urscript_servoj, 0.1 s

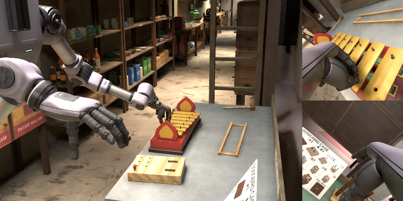R joints 11 27 132 23 -80 11, 522 -326 439, 36 1 -93, 92 14 36, 96, tips 15 -12 123, 26 105 124, 5 106 125, -16 106 122, -40 102 103. L joints -7 43 65 9 -40 68, 358 701 98, 4 1 -100, -48 -87 -3, 6, tips 14 -36 124, 21 -59 125, 5 -55 126, -12 -43 55, -28 -40 51. Torso joints 638. Base. Camera 834 -909 728, -31 91 -29, 95 31 -3
servoj([0.1888, 0.4768, 2.2981, 0.4088, -1.4017, 0.1940]) # right
rq_move(0) # right
set_thumb([0.015, -0.012, 0.123]) # right
set_index([0.026, 0.105, 0.124]) # right
set_middle([0.005, 0.106, 0.125]) # right
set_ring([-0.016, 0.106, 0.122]) # right
set_little([-0.040, 0.102, 0.103]) # right
servoj([-0.1283, 0.7439, 1.1311, 0.1630, -0.7048, 1.1790]) # left
rq_move(238) # left
set_thumb([0.014, -0.036, 0.124]) # left
set_index([0.021, -0.059, 0.125]) # left
set_middle([0.005, -0.055, 0.126]) # left
set_ring([-0.012, -0.043, 0.055]) # left
set_little([-0.028, -0.040, 0.051]) # left
set_torso([0.638])
set_base([0.000, 0.000, 0.0000])

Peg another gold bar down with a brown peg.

servoj([-0.1292, 0.7419, 1.1296, 0.1602, -0.7023, 1.1807]) # left
rq_move(237) # left
set_middle([0.005, -0.056, 0.125]) # left
set_ring([-0.012, -0.043, 0.056]) # left
set_little([-0.027, -0.039, 0.051]) # left
